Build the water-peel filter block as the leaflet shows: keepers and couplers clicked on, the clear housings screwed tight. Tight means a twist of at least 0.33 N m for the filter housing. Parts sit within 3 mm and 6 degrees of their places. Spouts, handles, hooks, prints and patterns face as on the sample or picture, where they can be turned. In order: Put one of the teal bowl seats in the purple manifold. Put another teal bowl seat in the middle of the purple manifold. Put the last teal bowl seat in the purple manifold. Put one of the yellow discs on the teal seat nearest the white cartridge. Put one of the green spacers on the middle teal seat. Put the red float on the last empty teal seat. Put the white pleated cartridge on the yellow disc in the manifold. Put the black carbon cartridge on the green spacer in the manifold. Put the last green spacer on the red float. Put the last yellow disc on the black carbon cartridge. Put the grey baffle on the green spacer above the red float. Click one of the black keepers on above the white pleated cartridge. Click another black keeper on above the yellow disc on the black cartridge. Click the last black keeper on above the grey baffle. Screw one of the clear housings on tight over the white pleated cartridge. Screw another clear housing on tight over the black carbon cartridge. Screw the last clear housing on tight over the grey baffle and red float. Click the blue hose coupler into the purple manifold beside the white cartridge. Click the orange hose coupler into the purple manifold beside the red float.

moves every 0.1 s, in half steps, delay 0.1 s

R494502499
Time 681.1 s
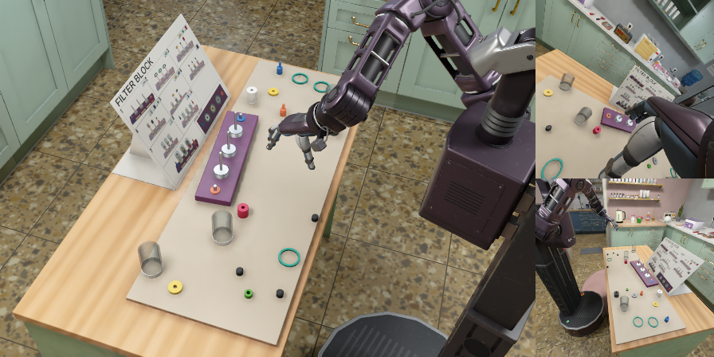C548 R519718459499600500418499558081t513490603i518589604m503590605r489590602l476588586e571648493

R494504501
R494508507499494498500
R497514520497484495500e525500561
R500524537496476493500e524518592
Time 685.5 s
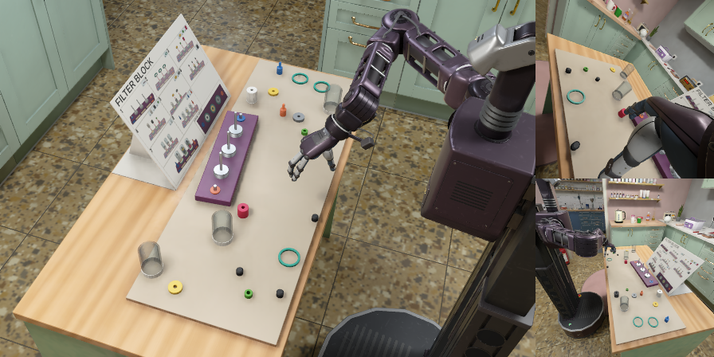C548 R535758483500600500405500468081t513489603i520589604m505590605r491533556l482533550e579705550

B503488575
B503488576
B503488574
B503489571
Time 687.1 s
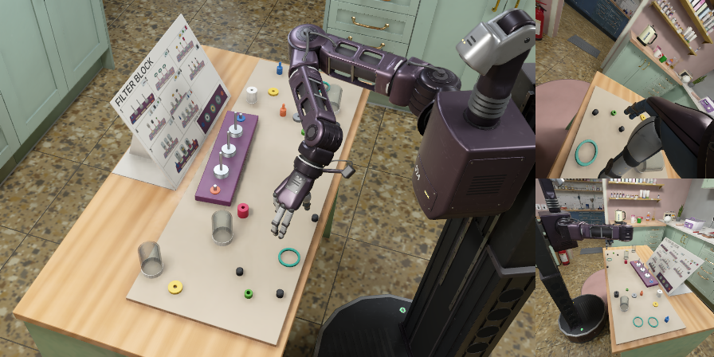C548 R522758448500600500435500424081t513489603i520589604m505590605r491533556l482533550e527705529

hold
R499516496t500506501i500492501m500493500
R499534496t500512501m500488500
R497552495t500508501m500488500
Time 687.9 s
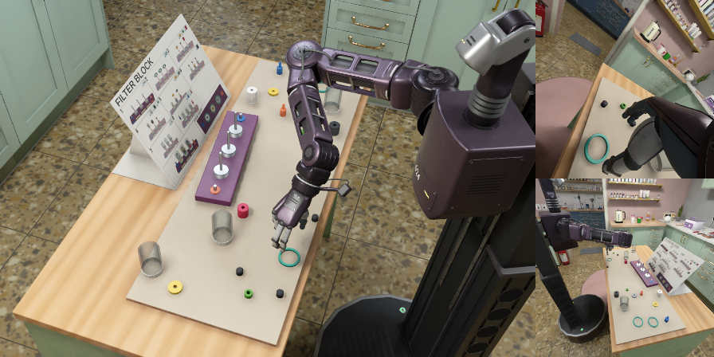C548 R522774448500600500435500424066t513500604i520579605m505578605r491533556l482533550e527715528

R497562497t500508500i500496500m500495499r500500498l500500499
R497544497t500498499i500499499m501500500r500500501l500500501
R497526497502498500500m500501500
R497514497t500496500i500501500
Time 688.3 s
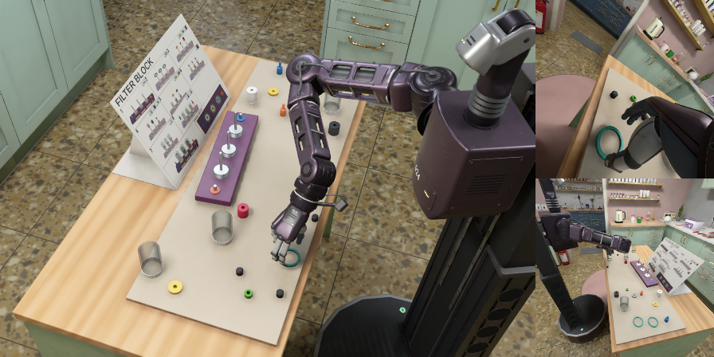C548 R522785448500600500435500424058t513505605i520576605m506575605r492534555l482533550e529723527

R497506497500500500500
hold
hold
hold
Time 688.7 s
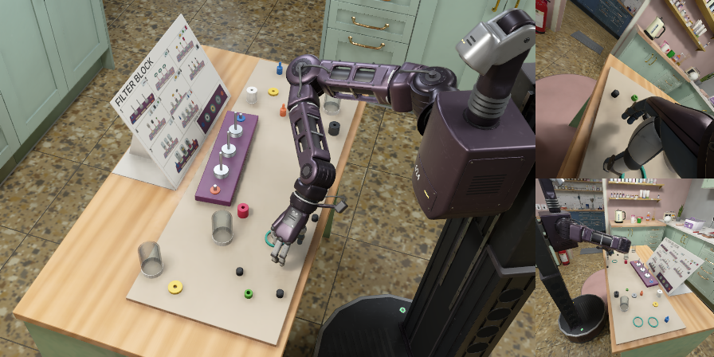C548 R522786448500600500436500424062t513502605i520577605m505576605r492534556l482533550e529724527

R492504508500504500500
R485502521500508500500
R481502528500510498500
R479502530500510498500
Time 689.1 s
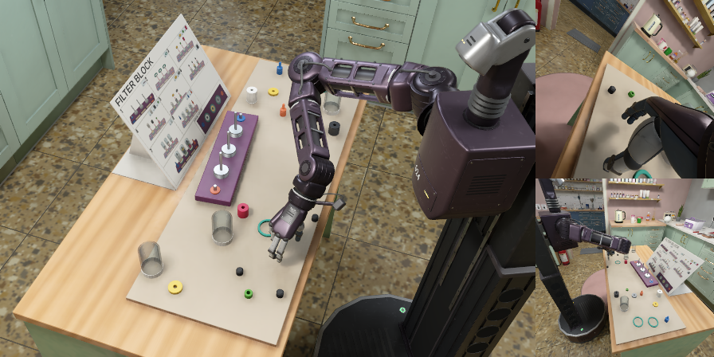C548 R521786451500600500433500426062t513502605i520577605m505576605r492534556l482533550e530724529

R480504524502508500500
R486504515
R493504504500502500500
hold
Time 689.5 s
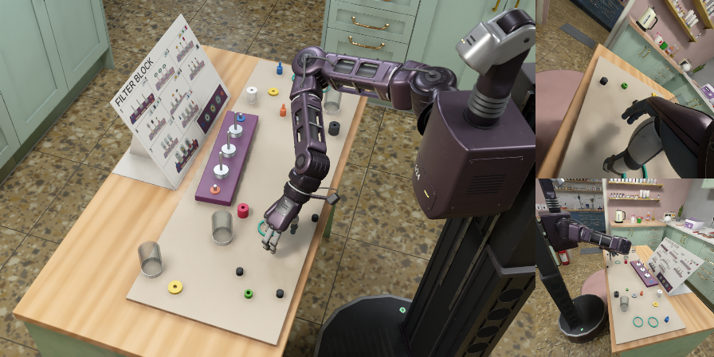C548 R518786456500600500429500429062t513502605i520577605m505576605r492534556l482533550e532722533

hold
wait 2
R492504508500502500500e524484536
R485502521500504500500e531478544
R475502535500506500500e543480555
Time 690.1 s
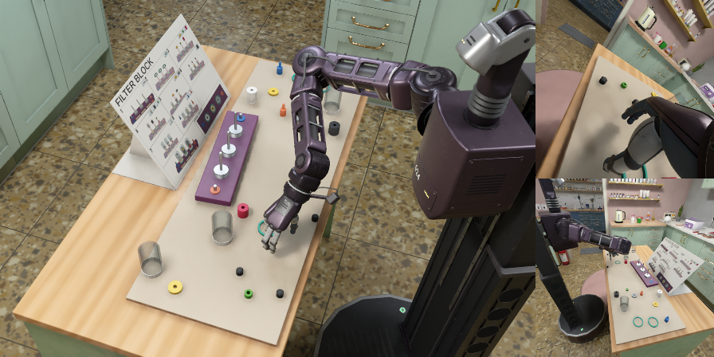C548 R518786457500600500429500430062t513502605i520577605m505576605r492534556l482533550e533721534

R472504543500508500500
R472504543502508500500
R475502537502508499500
R480502524
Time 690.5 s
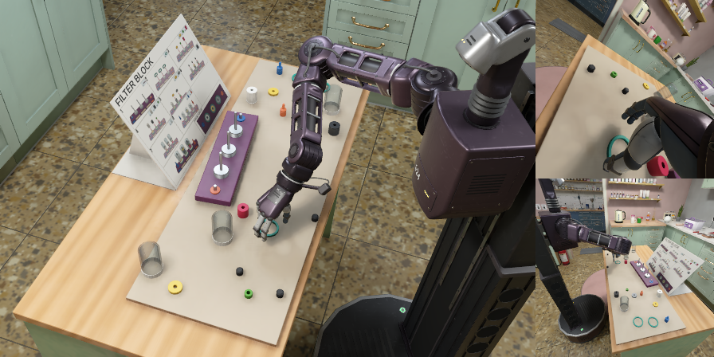C548 R513786465500600500425500434062t513502605i520577605m505576605r492534556l482533550e537718539

R487504513500502500500
R492504506500502500500
R496504501
hold
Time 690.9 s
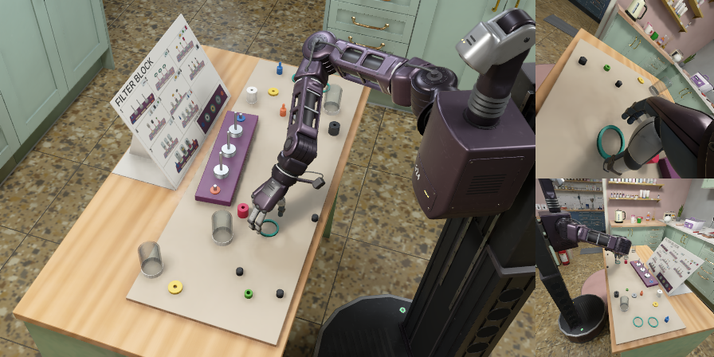C548 R510786470500600500423500436062t513502605i520577605m505576605r492534556l482533550e539717542

hold
hold
R497512497
R496522499
R496528499
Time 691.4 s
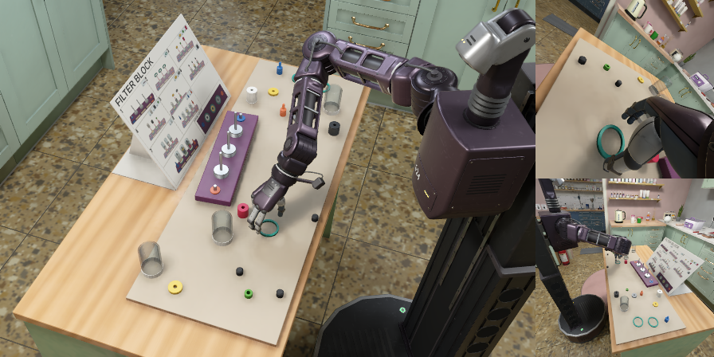C548 R510786470500600500423500436062t513502605i520577605m505576605r492534556l482533550e539717542

R498528500
R499522498
R497514497
R497508497
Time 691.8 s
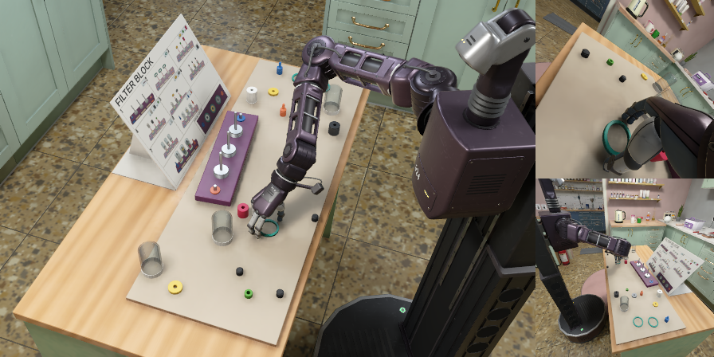C548 R510791470500600500423500436062t513502605i520577605m505576605r492534556l482533550e539720541

R496508499500500500500
hold
Rm500502501
Rt500505500i500496500m500495501
hold
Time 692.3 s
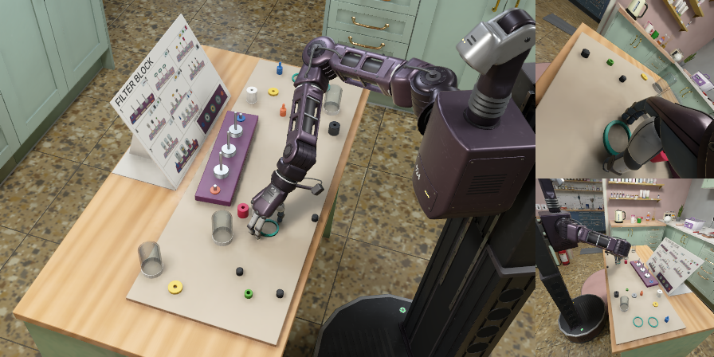C548 R510791470500600500423500436062t513502605i520577605m505576605r492534556l482533550e539720541

Ri500496500
R498508500t500504500i500496500m500495500
Rt500504500i500496500m500495500
Rt500505500i500495500
Ri500495500m500499500
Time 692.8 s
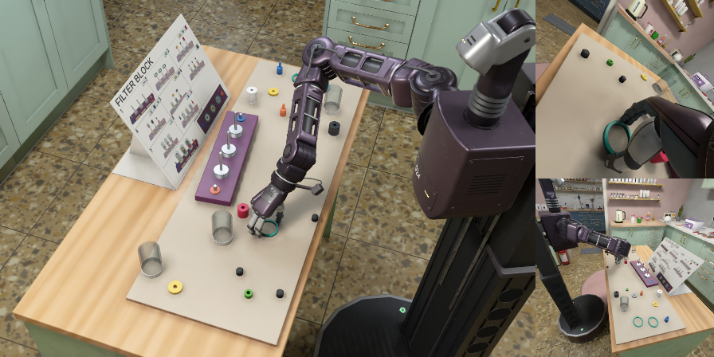C548 R510791469499600500423499436054t513506605i520571605m505574605r492534556l482533550e539721541

Rt500505500i500495500
Rt500502500i500499500
Rm500498500r500500498l500500499
R498506500t500503500l500500498
R498496501
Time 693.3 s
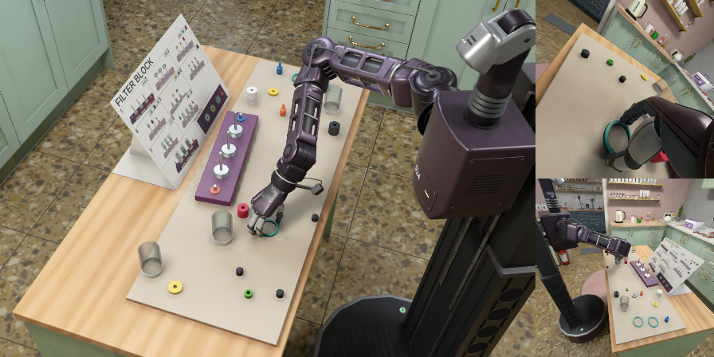C548 R510791470500600500423499436052t513507605i520568606m505575605r492534556l482533550e539720541

R496484507500502498500t500502500r500500499
R492466519500506500500t500502500i500498500
R486454534500510500500m500499500
R479450557500516500500r500501499
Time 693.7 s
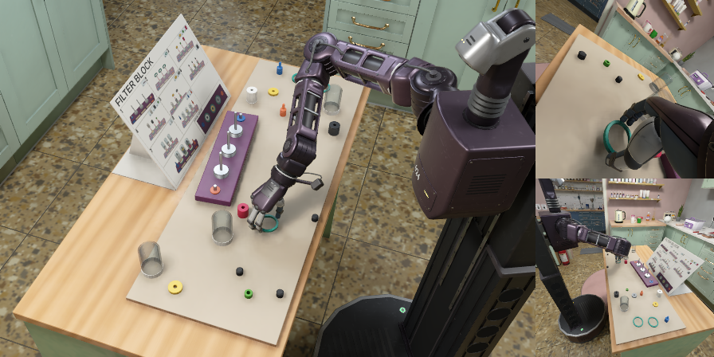C548 R509787472500600500422500438051t513508605i520569606m505573605r492534554l482533548e540718543

R474454576502522500500
R471460590502526499500
R469462598500530498500t501503500
R468464601500530500500
